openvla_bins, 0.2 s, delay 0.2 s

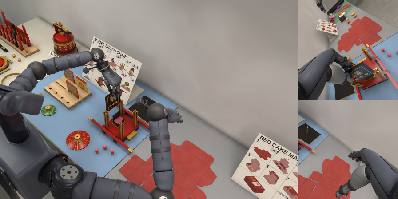R 73 119 1239, -6 68 73, 64 -54 55, 96, tips 15 -12 123, 21 106 124, 4 106 125, -13 107 122, -28 104 102. L -199 -35 1508, -3 70 71, -79 -45 42, 0, tips 15 -38 124, 25 -53 126, 6 -54 125, -10 -43 56, -22 -42 51. Camera 1353, 6 -68 -73

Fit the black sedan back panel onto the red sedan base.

128 128 128 128 128 128 255 128 128 128 128 128 128 128 128 128 128 128 128 128 128 128 127 140 140 129 128 128 0 128 129 128 129 128 128 128 128 128 128 129 129 129 128 129
